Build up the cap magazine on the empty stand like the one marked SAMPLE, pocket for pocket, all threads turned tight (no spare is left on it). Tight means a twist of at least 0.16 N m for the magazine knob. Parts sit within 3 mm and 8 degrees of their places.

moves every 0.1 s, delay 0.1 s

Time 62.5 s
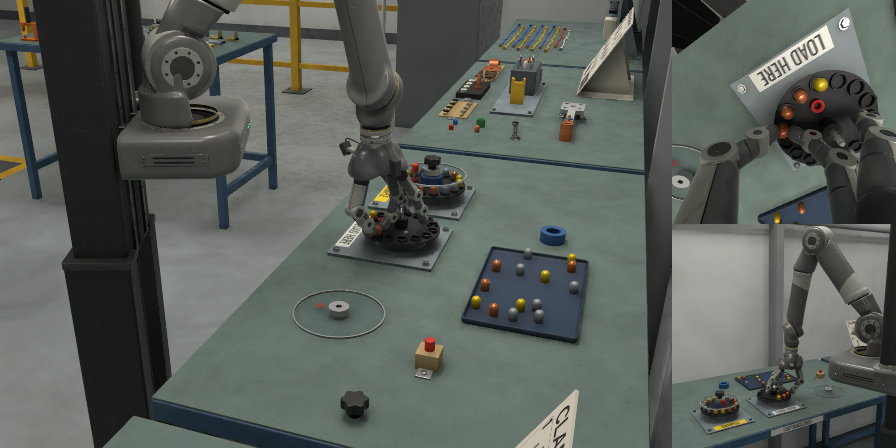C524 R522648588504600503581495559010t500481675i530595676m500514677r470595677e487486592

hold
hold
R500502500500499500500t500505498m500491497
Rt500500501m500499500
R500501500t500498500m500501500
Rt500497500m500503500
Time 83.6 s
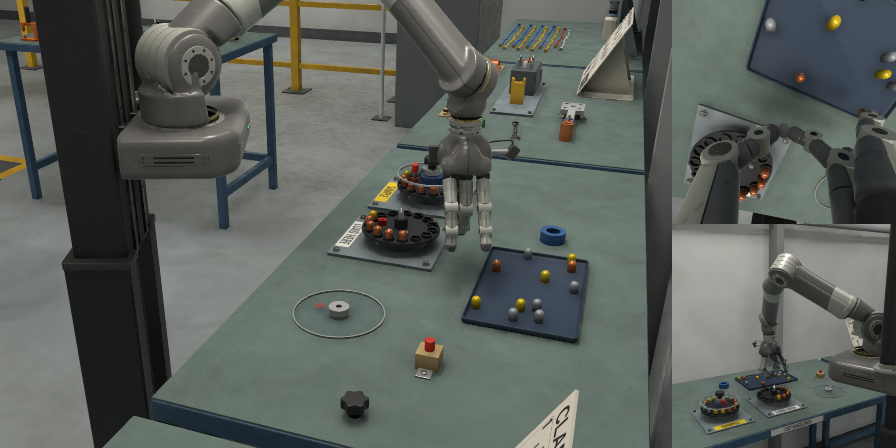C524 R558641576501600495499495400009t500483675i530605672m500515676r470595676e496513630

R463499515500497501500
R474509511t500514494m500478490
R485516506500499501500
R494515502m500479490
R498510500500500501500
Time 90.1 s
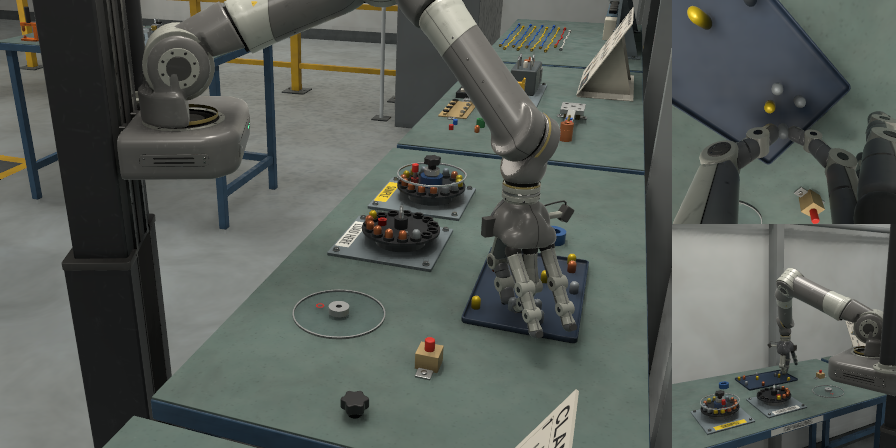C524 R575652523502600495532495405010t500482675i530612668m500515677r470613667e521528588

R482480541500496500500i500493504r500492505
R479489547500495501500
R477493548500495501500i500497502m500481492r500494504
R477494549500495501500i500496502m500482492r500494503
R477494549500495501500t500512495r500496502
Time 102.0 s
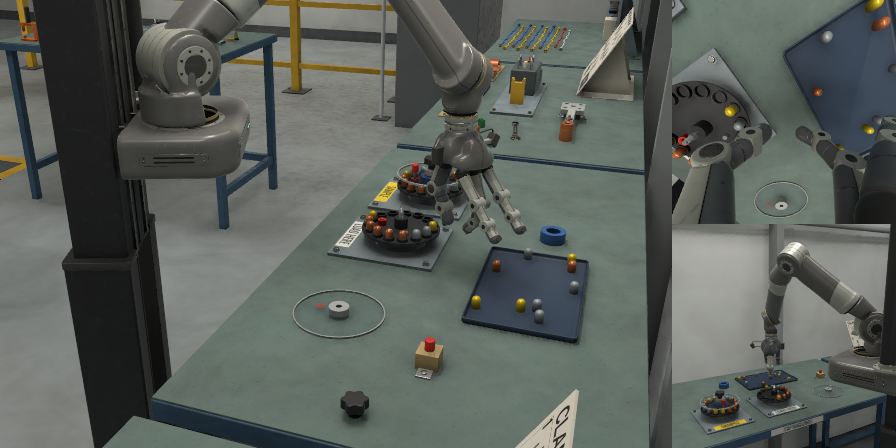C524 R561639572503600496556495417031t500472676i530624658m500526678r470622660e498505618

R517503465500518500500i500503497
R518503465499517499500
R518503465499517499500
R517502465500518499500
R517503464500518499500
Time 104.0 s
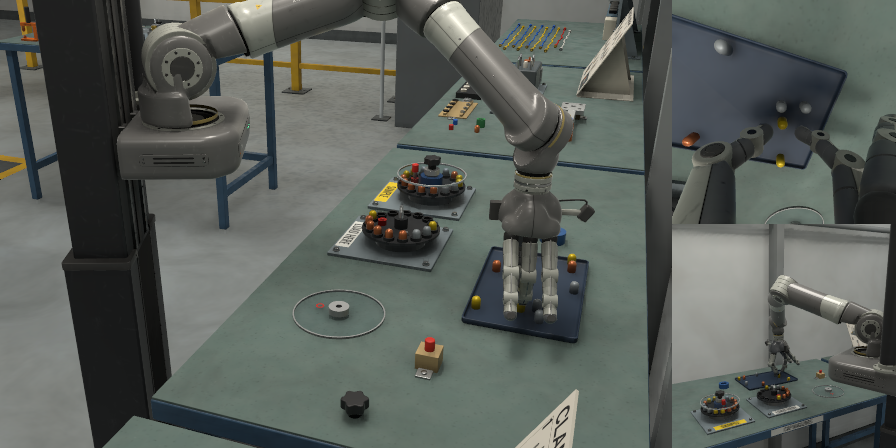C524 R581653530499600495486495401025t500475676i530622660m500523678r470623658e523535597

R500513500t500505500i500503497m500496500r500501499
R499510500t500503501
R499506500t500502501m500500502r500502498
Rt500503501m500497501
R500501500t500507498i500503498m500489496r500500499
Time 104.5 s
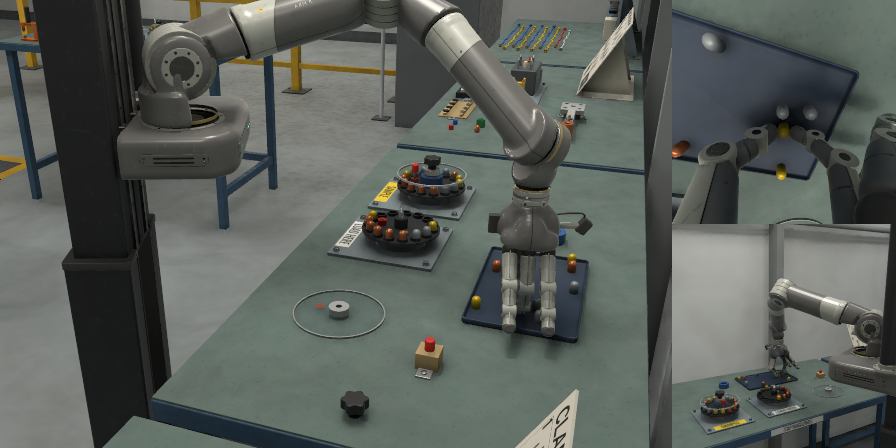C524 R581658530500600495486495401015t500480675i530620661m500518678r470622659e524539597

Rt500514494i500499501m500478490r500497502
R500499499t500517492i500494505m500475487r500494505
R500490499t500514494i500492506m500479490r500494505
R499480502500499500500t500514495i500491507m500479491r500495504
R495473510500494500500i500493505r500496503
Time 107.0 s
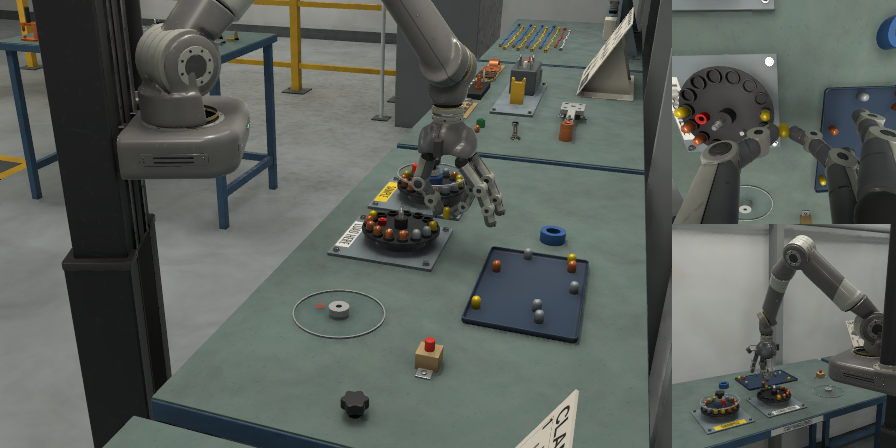C524 R555639590504600498592495461010t500482675i530596676m500515678r470594676e491498617

R489500523501486500500
R492510517501489500500
R496518510500493500500i500499500e506508506
R499517505
R499511502
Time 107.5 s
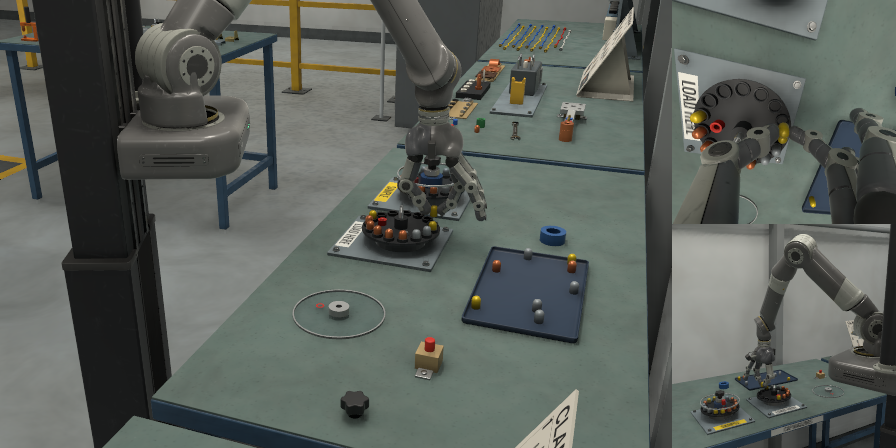C524 R551644600505600499598495481010t500482675i530594677m500515678r470594676e488497619

hold
hold
R500500500
hold
hold
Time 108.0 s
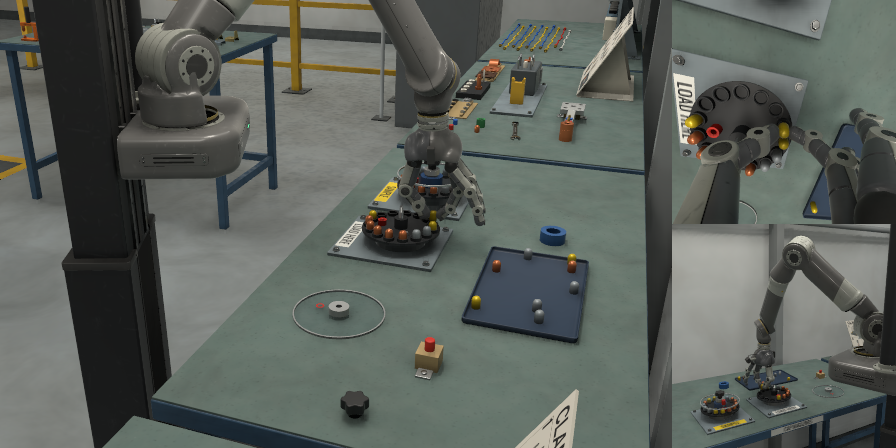C524 R551646600505600499598495481010t500482675i530594676m500515678r470594676e490499619

hold
R500502500500499500500
R500504500
R500505500
R500504500
R500503500
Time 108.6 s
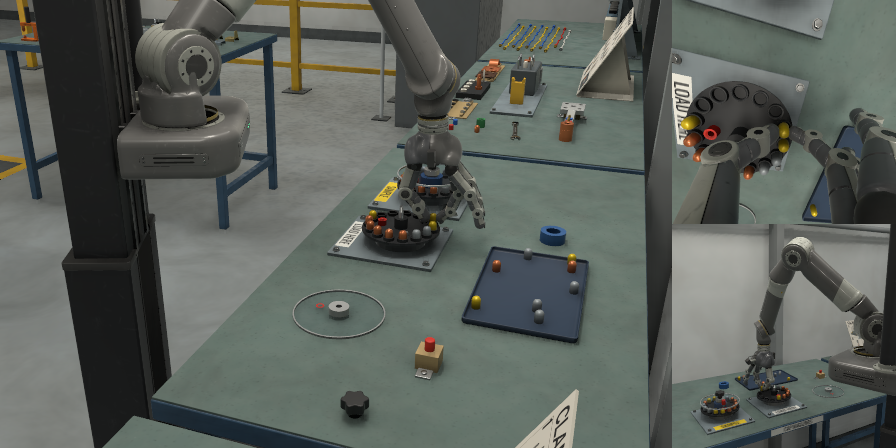C524 R551648600505600499598495482010t500482675i530594676m500515678r470594676e491499619

R500504500
hold
R500501500
hold
hold
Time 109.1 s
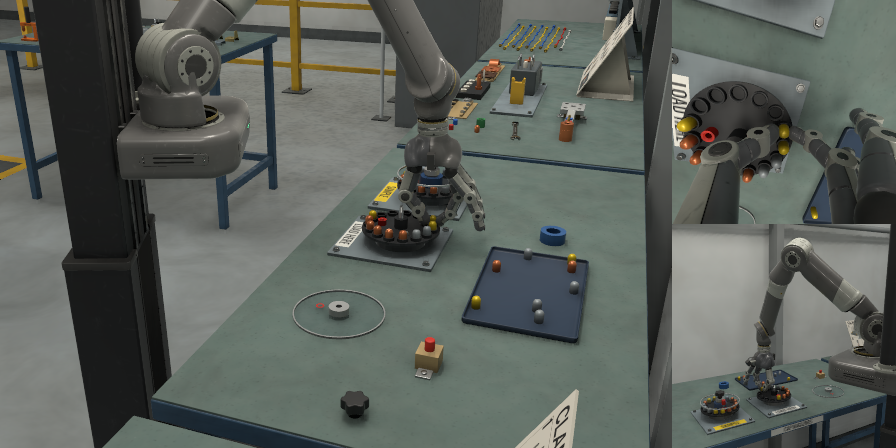C524 R551649600505600499598495482010t500482675i530594676m500516678r470594676e492500619

Rt500506498m500491497
Rt500502499m500497499
Rt500499500m500501500
Rt500498500m500502500
Rt500497500m500503500
R500499500t500495500m500504500
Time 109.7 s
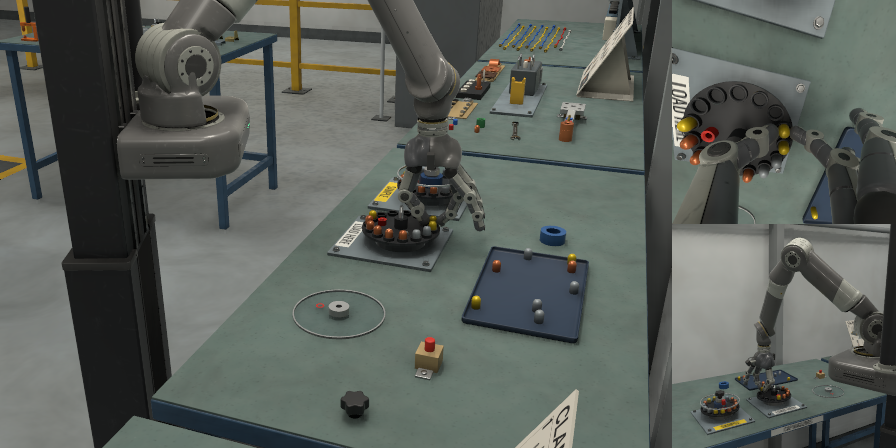C524 R551649600505600499598495482014t500480675i530594676m500518678r470594676e492500619

R500491499t500490500i500514493m500508500r500514493
R501481498500499500500t500492500i500520489r500517491
R503476495500494500500i500522486r500520488
R506477492500488500500t500498500i500516489r500514490
R510487489500484500500i500511492r500511492
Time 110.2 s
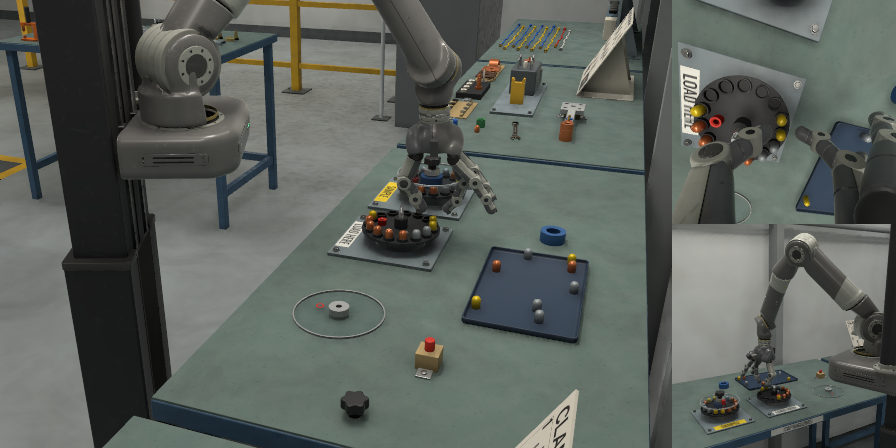C524 R552640598506600499599494488031t500471676i530616664m500526678r470613666e488496618

R510497488500483501500i500506495r500508494
R510502488500482501500r500506496
R511502489500482500500
R510502488500483500500i500501499r500501499
R510502488500483500500
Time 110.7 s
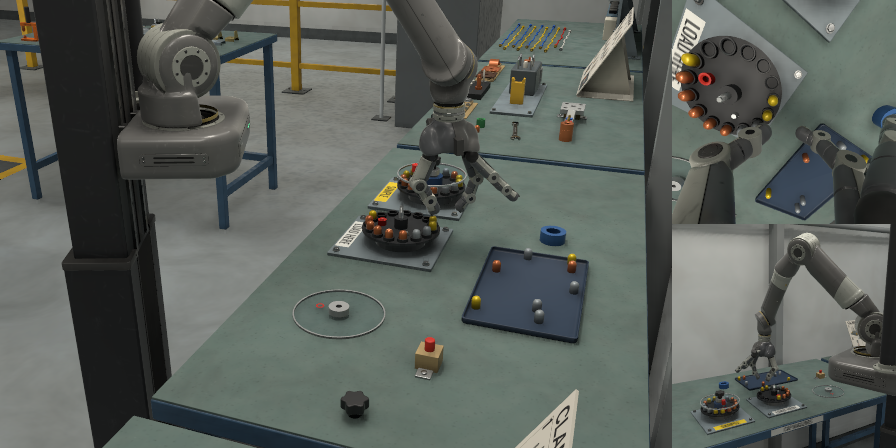C524 R558639592505600501597495522032t500471676i530624658m500526678r470624658e492495609

R510502488500482500500r500502498
R510502488500482499500
R510502488500483499500e508503487
R510501488500483500500e509504488
R510501488500483500500e509504486
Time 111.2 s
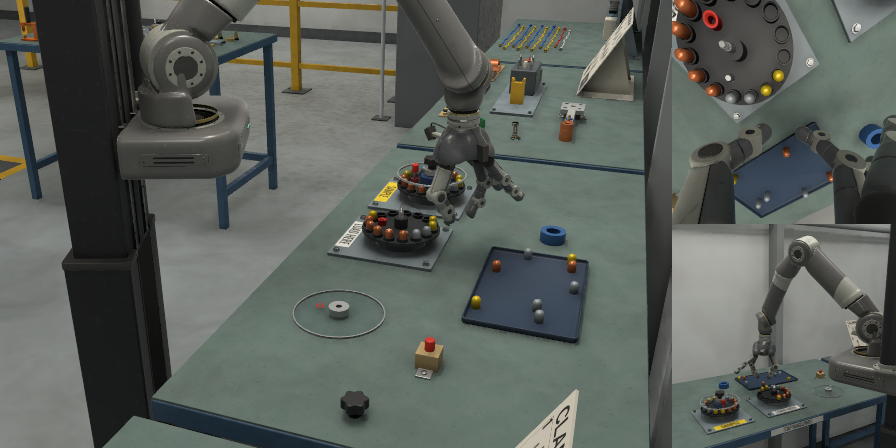C524 R563640585504600503584495555032t500471676i530624657m500526678r470622659e497496600

R510502487500483500500e508504485
R510502487500482500500e508505485
R510502488500482500500e508505485
R510502488500483500500e508505485
R511502489501483500500e508505485
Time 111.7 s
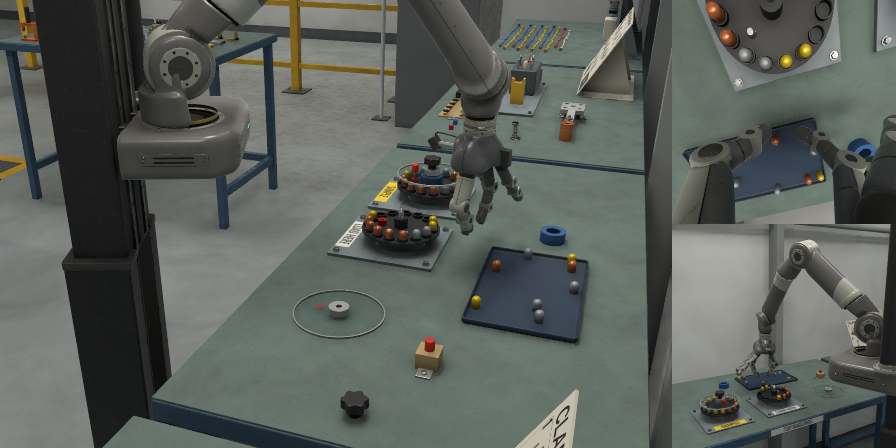C524 R569641578503600504560495580032t500471676i530625657m500526678r470622659e502499592

R510502488501482500500
R510502488500482500500
R510501488500483499500
R510501488500483499500
R509503488500484500500
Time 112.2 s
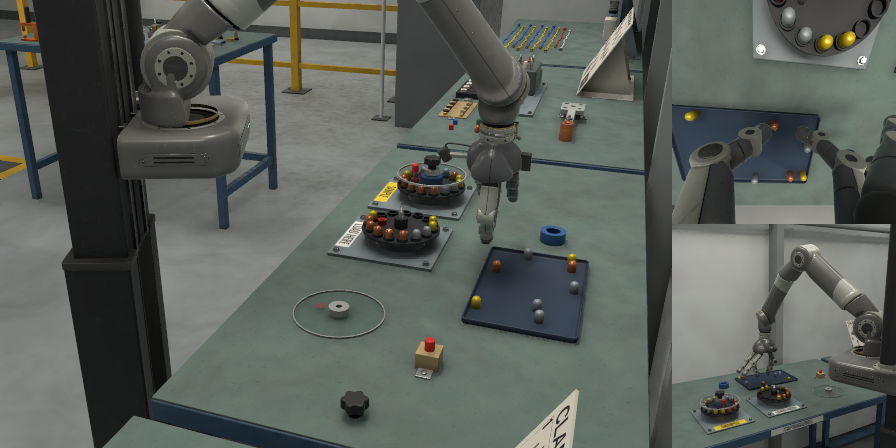C524 R574642571501600505529495596032t500471676i530625657m500526678r470622659e506502584

R508506490500485500500
R507513493500489500500
R504519496500494500500
R501518498500497500500
R501511500500499499500
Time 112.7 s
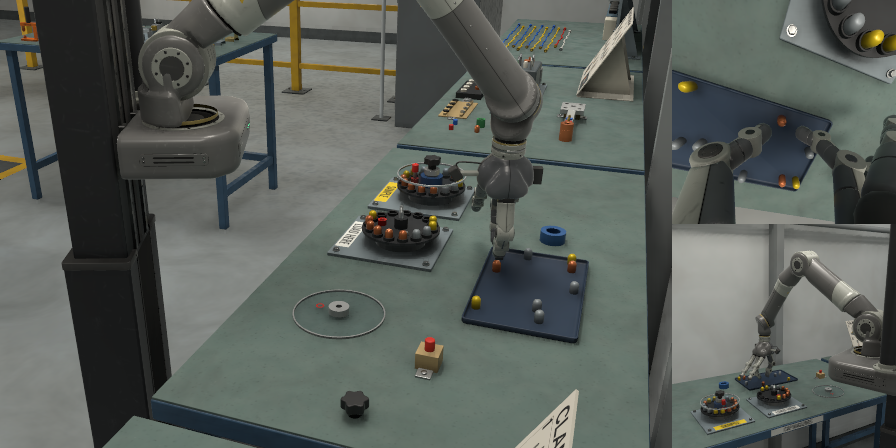C524 R578649567500600505508495600032t500471676i530625657m500526678r470622659e511508578

R500505500
hold
hold
hold
hold
R500505500t500508500m500492500r500502498
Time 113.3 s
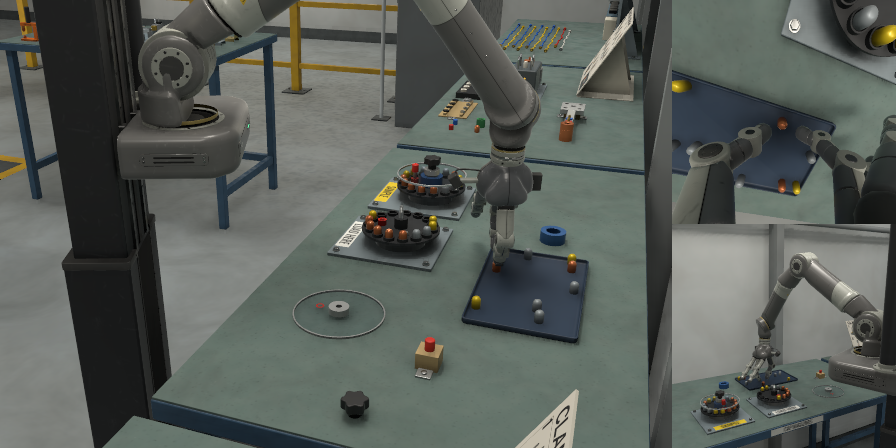C524 R578651567500600505507495600032t500471676i530625657m500526678r470622659e512509577

R501511500t500511500m500489500
R501514500t500501500m500497499
R500513499t500508497i500496503m500488495r500500499
R499509499t500502500i500500499m500499500r500503497
R500505500t500508498i500498502m500489497r500502498
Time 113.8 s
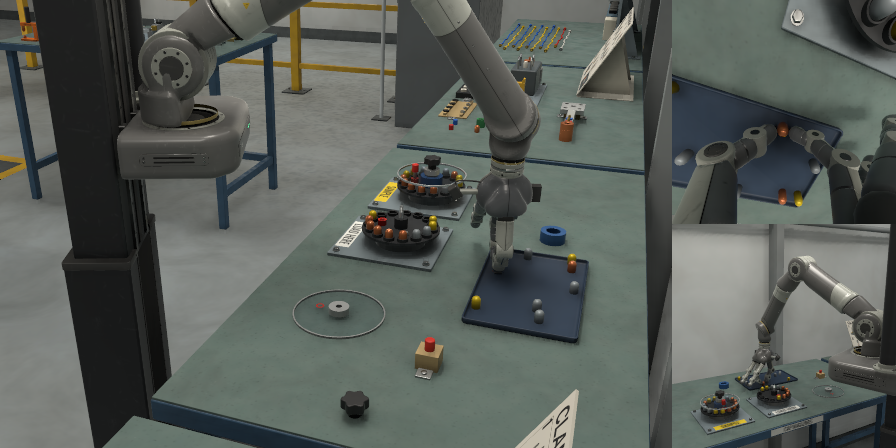C524 R578657567500600505507495600012t500479675i530622659m500515676r470620661e514513577

R500502500t500513495i500495504m500480492r500499500
R500501500t500518492i500492506m500472486r500496503
Ri500492506r500494504
R500498500i500492506r500496503
R500491500t500517493i500492505m500474487r500498501e496494504
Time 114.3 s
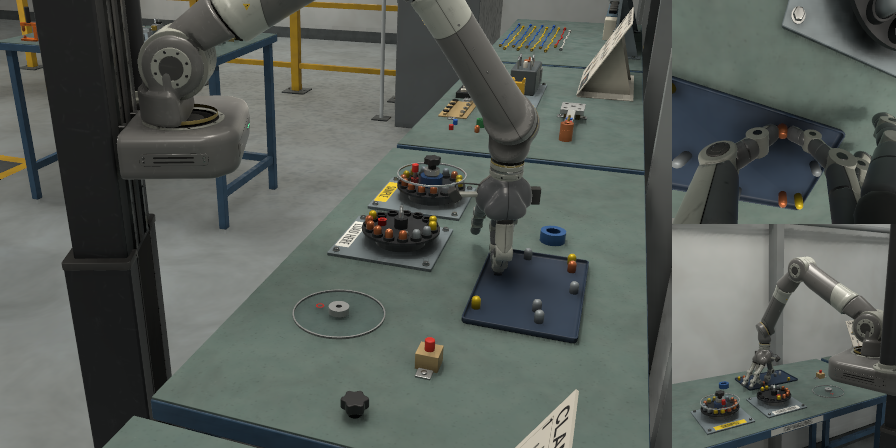C524 R578658567500600505507495600008t500482674i530615664m500513676r470610669e515514576

R499482501500501500500i500492505e492488506
R493473509500505500500i500492505r500501499
R487470517500509500500i500492505r500503498
R482478524500513500500i500492504
R478488529500515501500i500492504
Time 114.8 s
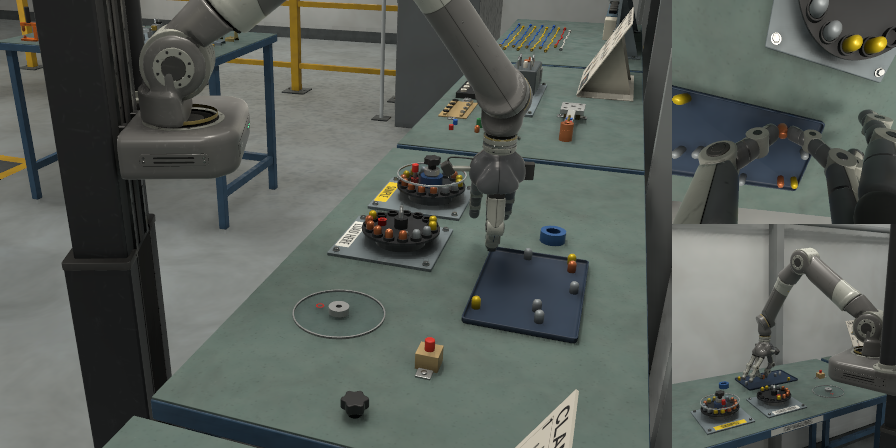C524 R574646572502600505518495598008t500482674i530602673m500513676r470604673e509505581

R478493531500516501500
R478493530500517501500
R477493530500516501500
R477493530500516501500
R477493531500516500500e480489526
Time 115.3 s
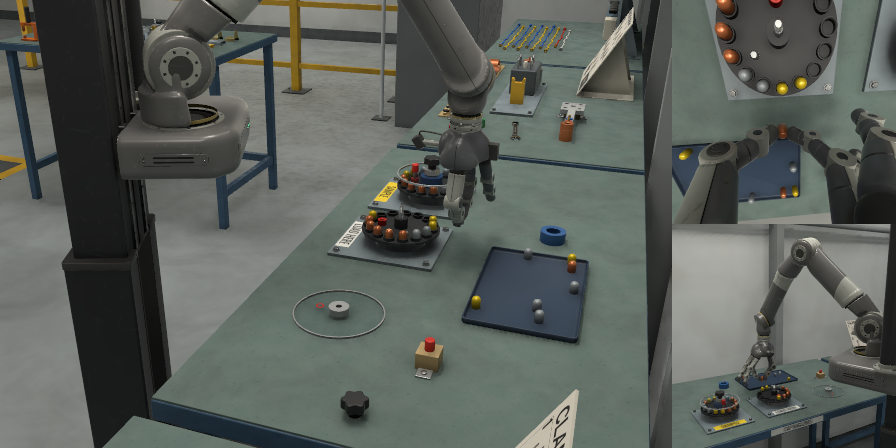C524 R562642589502600505548495588008t500482674i530596676m500513676r470605672e499496593

R477494530500516500500
R479496528500515501500
R482500524500513501500
R487509517500508501500
R493516510500504500500t500516494i500499501m500475488r500503498
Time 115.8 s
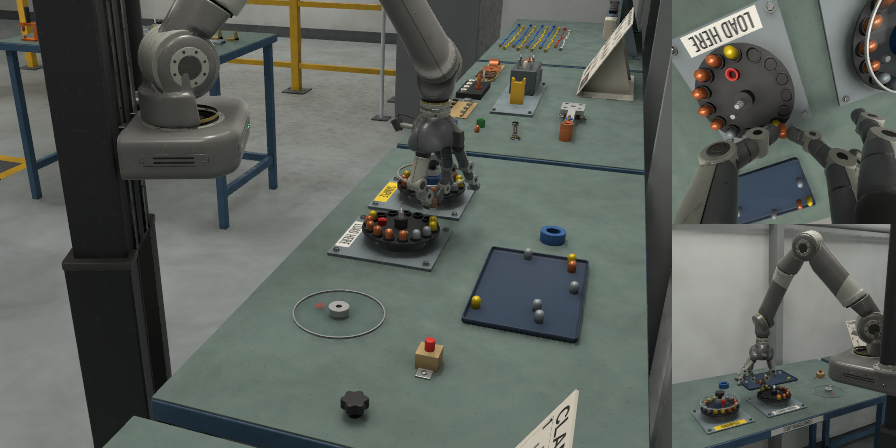C524 R551640605504600504570495571008t500482674i530596676m500513676r470605672e490491605

R497515504500502500500
R499509501
R499504500
R500501500t500515494m500476488
Rt500514494
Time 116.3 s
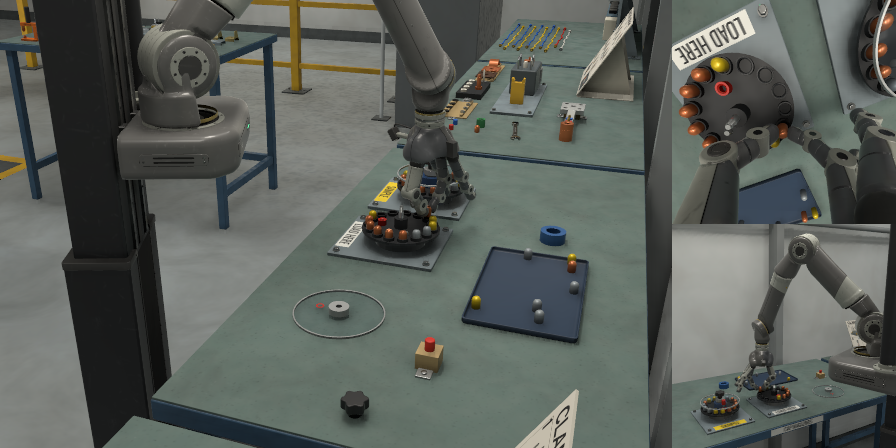C524 R549646606503600503572495569009t500482675i530595677m500513676r470605672e492494608

Rm500477489
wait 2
R501502500
R501504500
R500505500
R500504500t500513495
R500504500
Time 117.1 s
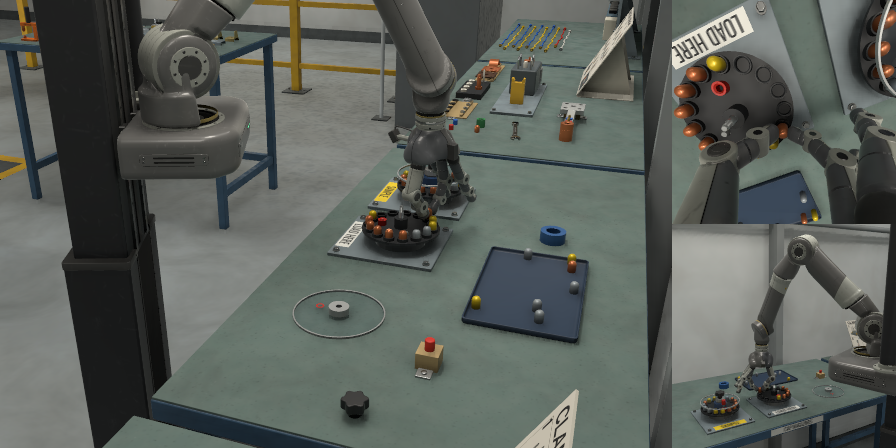C524 R550647606503600504572495569009t500482675i530595677m500513676r470605672e493495608

R500503500m500478490
R500502500
R500501500
R500501500
hold
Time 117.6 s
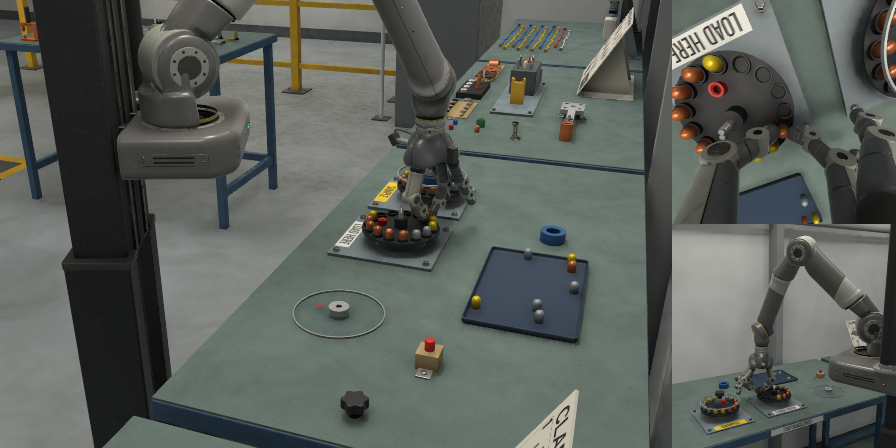C524 R550649606503600504572495569009t500481675i530595677m500513676r470605672e494496608

hold
Rt500506498m500489496r500502499
Rt500499500m500499500r500501500
Rt500498500m500501500
Rt500498500m500502500
Rt500497500m500503500
R500499500t500492500i500509496m500509500r500506496
R500490499t500491500i500517491m500510500r500512491
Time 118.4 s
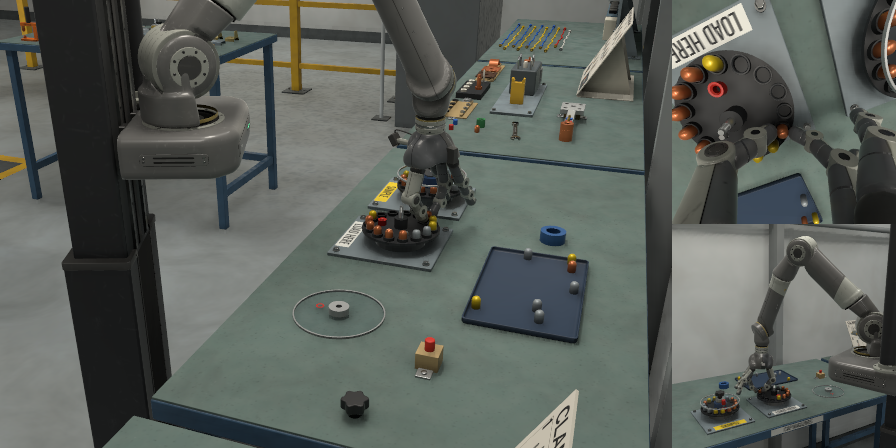C524 R550649606503600504572495569016t500478675i530595677m500517677r470605672e494496608

R501480496500501500500t500494501i500521487m500508501r500509494
R507476483500503500500t500498501i500516489r500513490
R514478469500504500500i500512490
R519488459500504500500r500509492
R521498453500505500500i500505496r500505495e515506483
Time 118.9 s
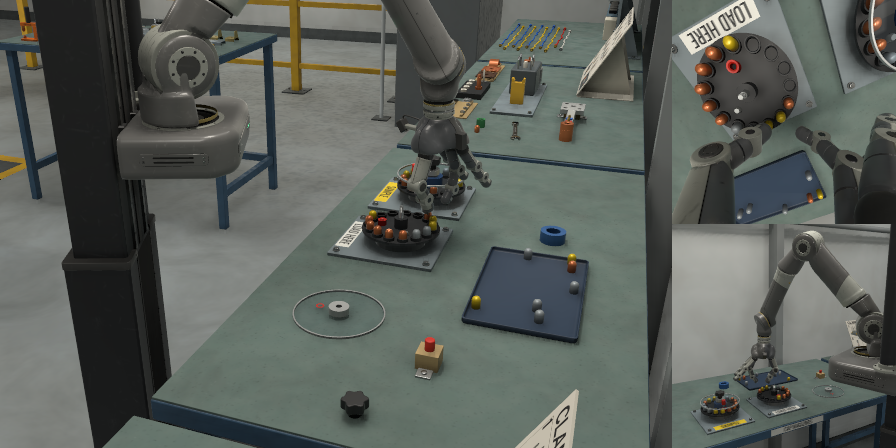C524 R554639597504600503575495566032t500471676i530619662m500526678r470620661e490491603

R521503452500506500500r500504496
R522503452500505500500
R521503451500505500500i500505496
R521503451500506500500
R521503452500506500500i500502498
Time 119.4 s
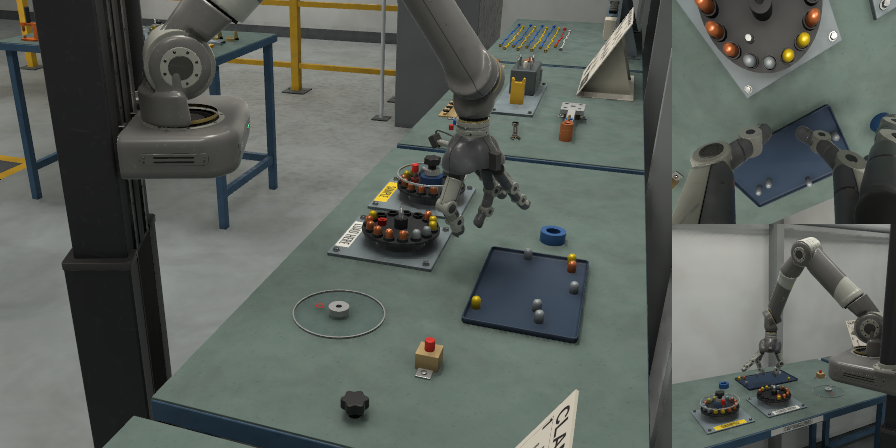C524 R566640570504600503581495558032t500471676i530623658m500526678r470620661e500496592

R522503452500505499500e517516480
R522503451500505499500
R521503452500506500500r500505496
R521502451499506500500
R521503452499505499500
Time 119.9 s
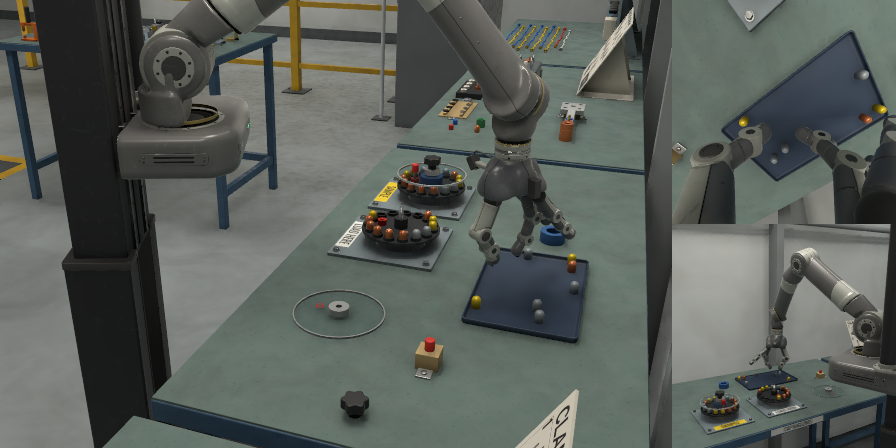C524 R577642542504600503587495548032t500471676i530624657m500526678r470623659e510506579

R520504455500505499500r500501499
R518507460500505499500
R512514471
R507519484500501499500
R503516494499501499500
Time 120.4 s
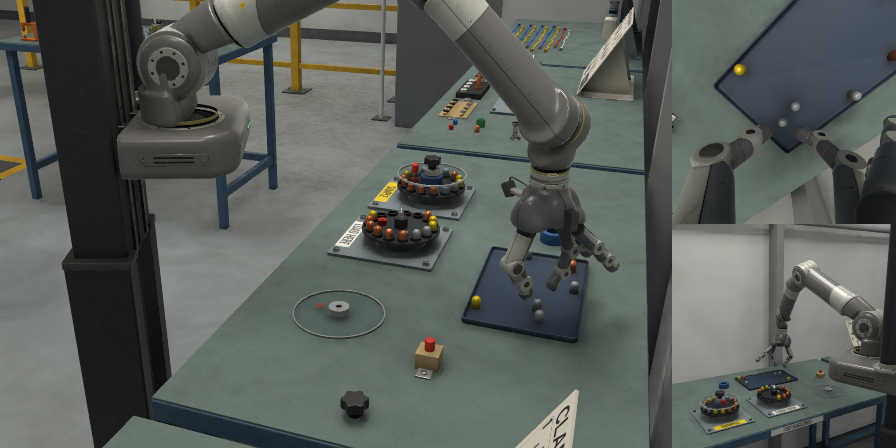C524 R586647521504600503591495542032t500471676i530624657m500526678r470625657e517519566

R501511499
R500505501
hold
hold
hold
hold
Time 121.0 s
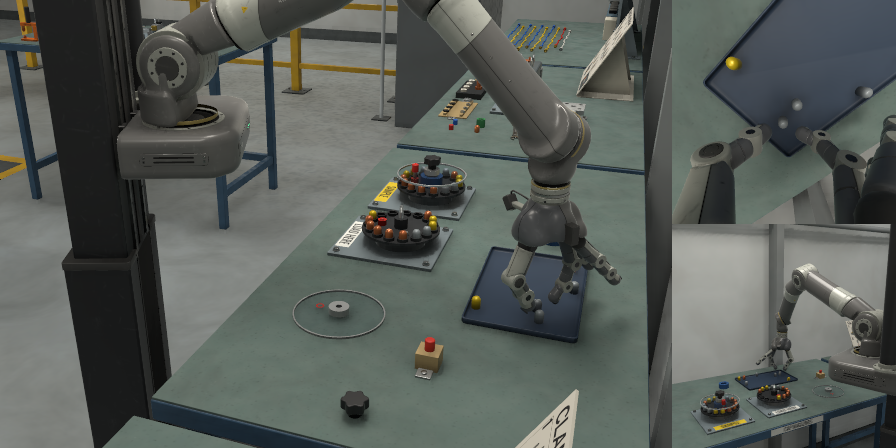C524 R587651520505600502591495541032t500471676i530624657m500526678r470625657e519522564

hold
R500506500t500505500m500496500
R500511500t500511500m500489500
R500514500t500506498i500498501m500492498r500498501
R501513500t500503500i500500499m500498500r500500499e504509500
R500510500t500501500i500501499m500499500r500501499e504508501
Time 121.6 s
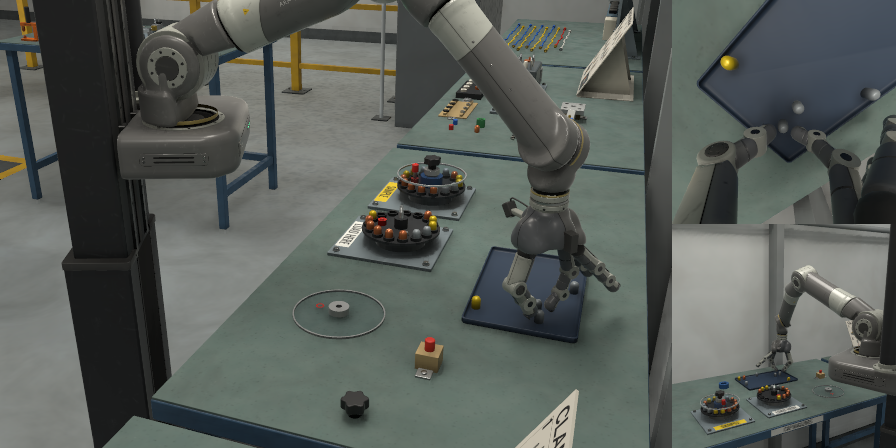C524 R587655520505600502591495541017t500478676i530624658m500518678r470624658e520525564

R500506500t500509497i500498502m500488496r500498502e502504500
R500502500t500503500i500501500m500498500r500501500e501502499
Rt500503499i500500501m500496499r500500501e500500500
Rt500510496i500495505m500485494r500495504
R500498501t500517492i500493506m500474487r500493506
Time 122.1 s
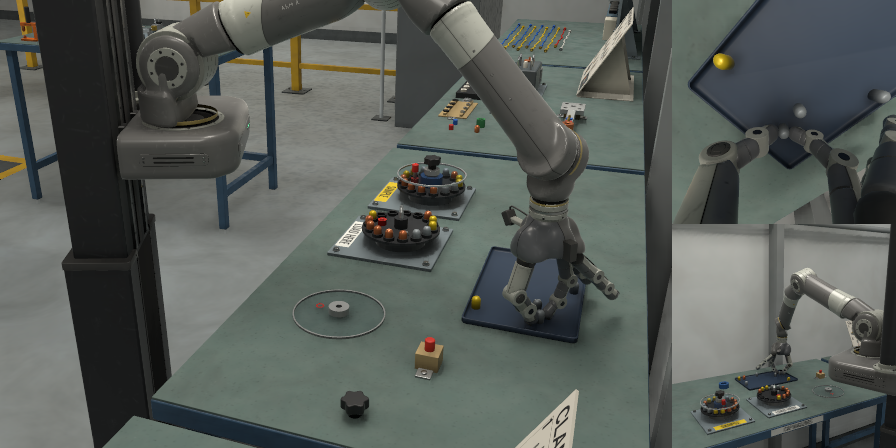C524 R587658520505600502591495541012t500481675i530624657m500516677r470624657e521527564

R499490501t500518492i500493506m500474487r500492506
R498480502i500492506m500475488r500492506
R494473513501499500500t500517493i500492506r500492506
R488472526501498500500i500492505r500492505
R483481537500497500500i500493505r500492505
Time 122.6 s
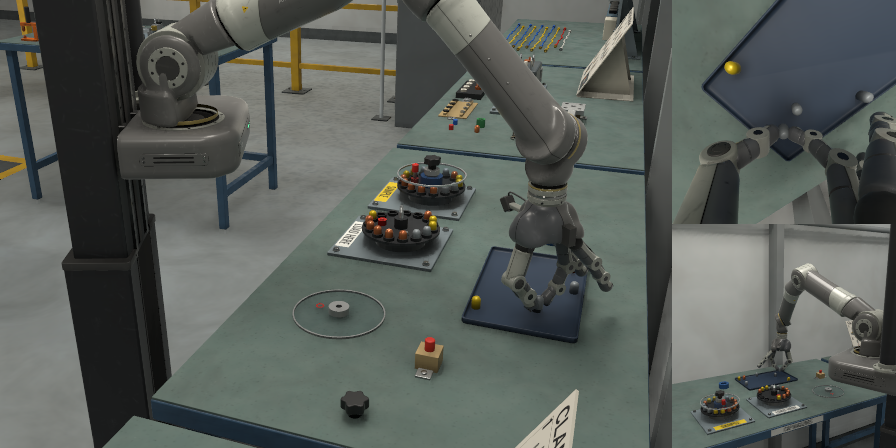C524 R586650523505600502591494542009t500482674i530613667m500514676r470613667e518520566

R479491544500497501500i500493504r500492505
R478495546500497501500i500494503r500492505e487480529
R479495546500497501500i500498501r500493504
R478495546500496501500i500496502
R478496546500496501500i500495502m500476489
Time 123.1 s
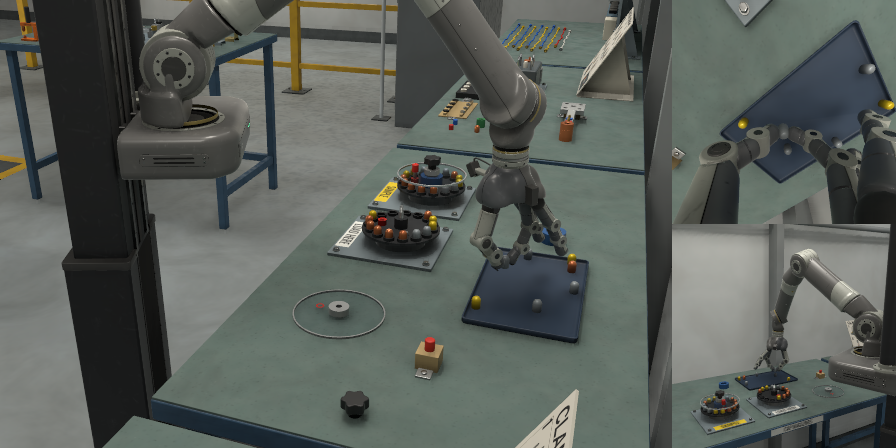C524 R575644547505600503588494547009t500482674i530603672m500514676r470601674e509506580

R478496546500497501500
R479496547500497500500t500516494i500496502r500498501
R479495547500497500500i500496502
R478495546500496501500
R478496545500496501500t500515494m500476489e482490524
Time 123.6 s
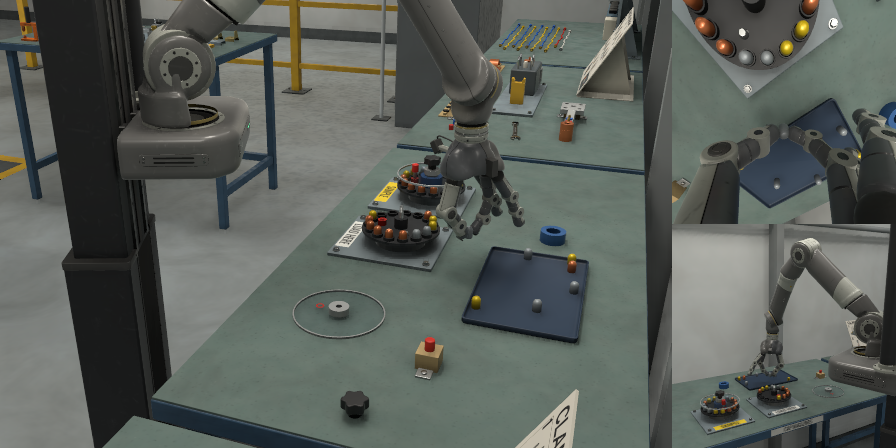C524 R563641573505600503585494552009t500482675i530597676m500515677r470598676e500497593

R478496546500497501500m500477489r500499500e482491524
R478495546500497501500t500514494m500478490e481491522
R478496545501496501500r500499500e481492521
R480498543501496500500t500513495m500479491r500498500e483494519
R483501538500498500500e487497517
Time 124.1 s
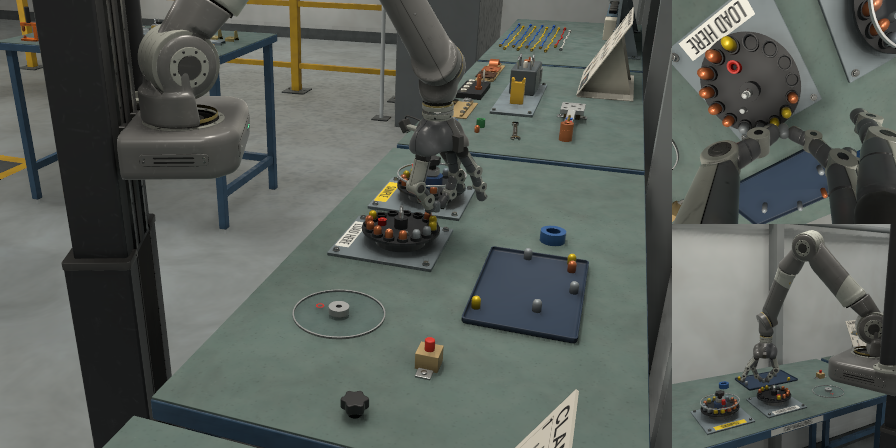C524 R551639599504600503581495558009t500482675i530595676m500515677r470596676e489491606

R488509526500499501500
R493517515
R498516506501499500500
R499510501t500512495m500480491
R499504500m500481491
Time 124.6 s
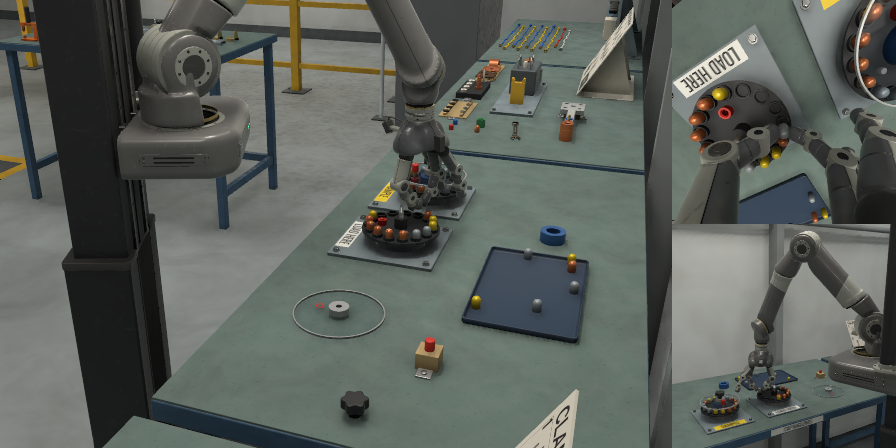C524 R545645612504600503579495561009t500482675i530595676m500515677r470594676e488493612

hold
hold
hold
hold
R500502500
R500505500
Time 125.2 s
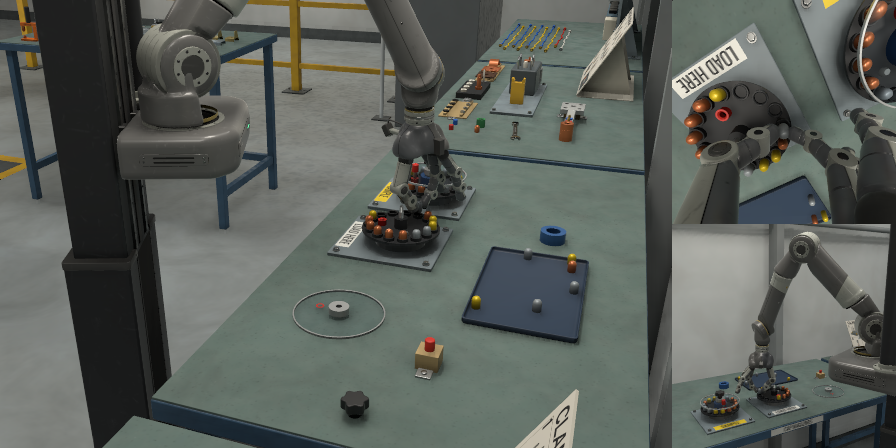C524 R545646612504600504579494561009t500482675i530595676m500515677r470594676e489493611

R501505499
R500504500
R500503500
R500504500
hold
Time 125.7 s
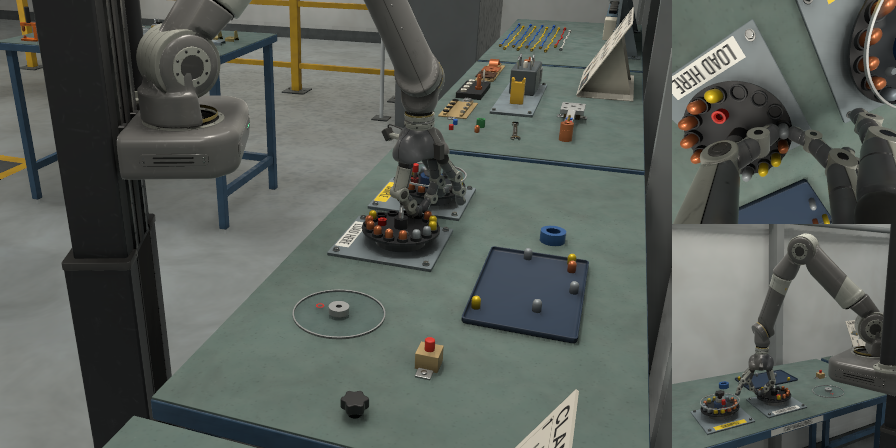C524 R545648612504600504579495561009t500482675i530595676m500515677r470594676e491495611

R500501500
hold
hold
Rt500506498m500490496
R500501500499499500500t500501500m500499500
Rt500499500m500501500
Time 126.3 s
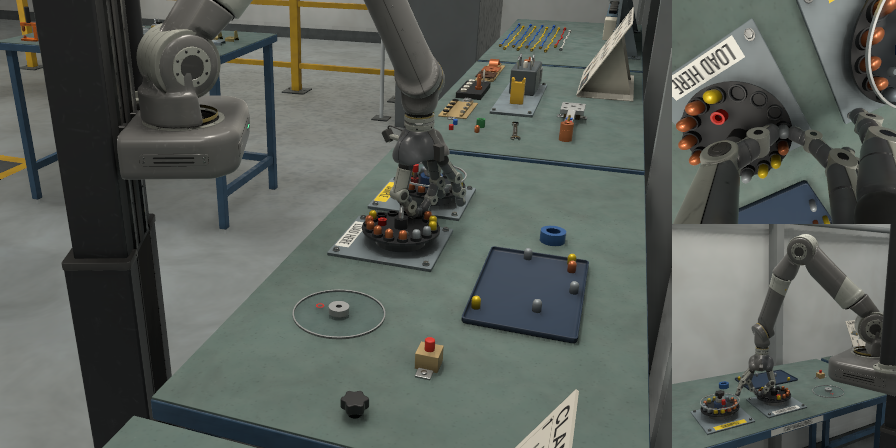C524 R545649612504600503579495561010t500482675i530595676m500515677r470594676e491495611

Rt500497500m500502500
Rt500496500m500503500
R500499500t500492500i500508496m500508500r500509496
R500490499t500490500i500517491m500508500r500519490
R501481496t500493501i500517490m500506501r500517490
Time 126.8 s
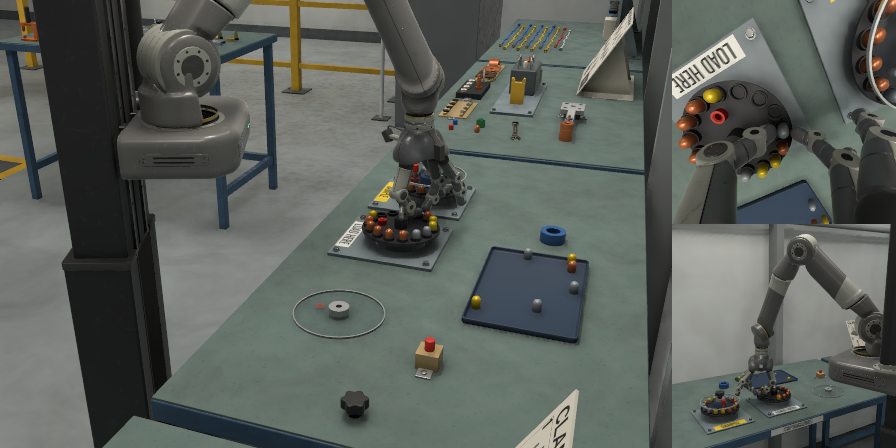C524 R545648612504600503579495561022t500476675i530599674m500521677r470599674e491495612

R508476485501497500500t500497501i500516489m500503501r500516489
R516477471500492500500i500513490m500502501r500512491
R522487460500489500500i500511492r500511492
R524499455500488500500r500506496
R525503454500488500500i500503497r500503497e522510475
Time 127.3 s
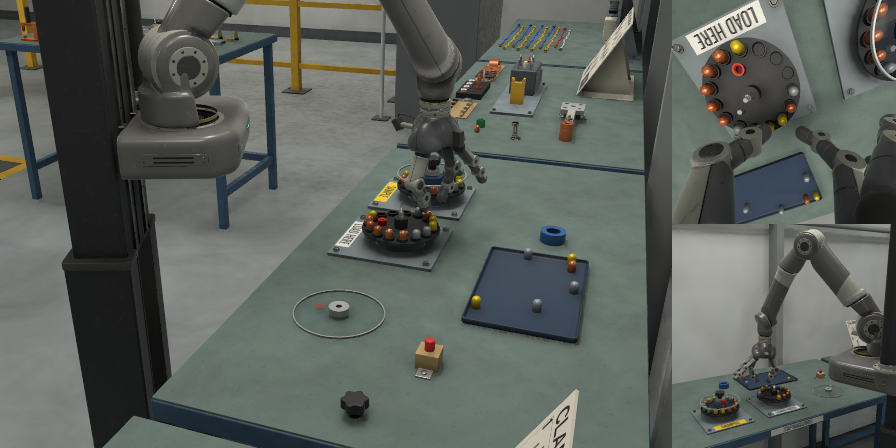C524 R552638597504600504570494571032t500471676i530623658m500526678r470623658e489490603

R525503454500488500500
R525503454500487500500i500503497r500501499
R525503453500487500500i500505496r500505496
R525503453500488500500r500505496
R525503453500488500500i500502498r500502498
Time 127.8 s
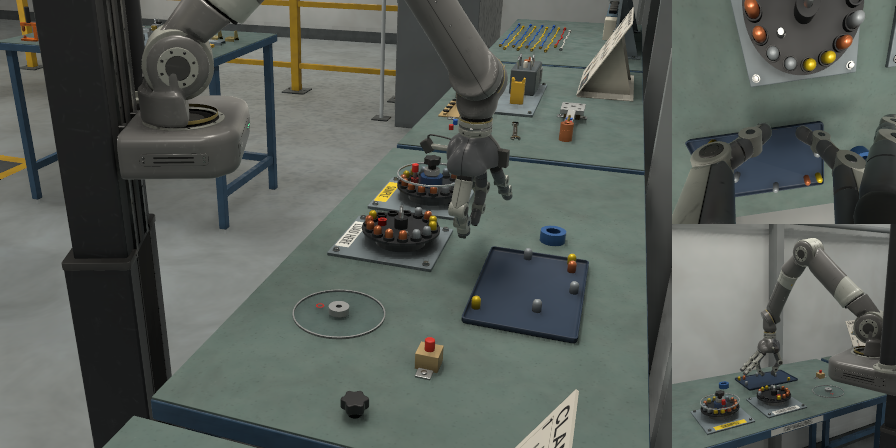C524 R566640571502600505550495586032t500471676i530624658m500526678r470624658e500496587

R525503454500488499500
R525503454500488499500r500501499e515518474
R525502454500487499500
R524503454500488499500
R523504456500489500500
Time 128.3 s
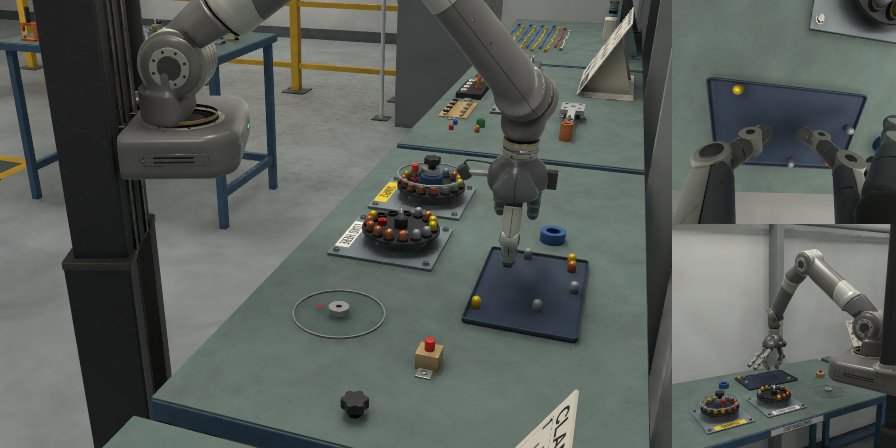C524 R580642545501600505527494596032t500471676i530624657m500526678r470623658e509506571

R520507461499490500500
R515514474499493499500
R508519485500496499500
R503517494500498499500
R501511499
